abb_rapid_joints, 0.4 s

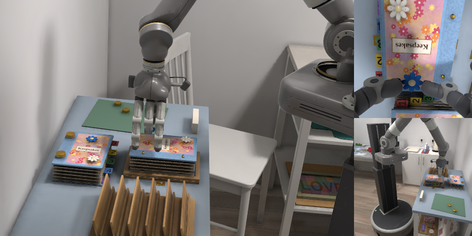R joints -21 39 21 111 -31 39 -80, 450 323 115, -2 3 -100, -57 82 3, 25, tips 0 -27 158, 30 95 176, 0 22 160, -30 95 176. Torso joints 830. Base. Camera -428 1441 866, 51 -73 -45, -79 -60 7
MoveAbsJ [-20.9,38.7,21.4,111.1,-30.5,39.3,-79.8], vmax, fine, tool0;
g_MoveTo 25.4;
Set_thumb [0.0,-26.8,158.2];
Set_index [30.3,94.8,175.9];
Set_middle [0.0,21.9,160.0];
Set_ring [-30.3,95.2,175.8];
Set_torso [829.9];
Set_base [0.0,0.0,0.0];

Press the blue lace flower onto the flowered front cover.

MoveAbsJ [-20.9,39.8,21.1,110.8,-30.8,38.5,-79.8], vmax, fine, tool0;
g_MoveTo 10.6;
Set_thumb [0.0,-21.8,156.0];
Set_index [30.3,94.9,175.6];
Set_middle [0.0,14.6,156.6];
Set_ring [-30.3,94.8,176.0];
Set_base [0.1,0.0,0.0];
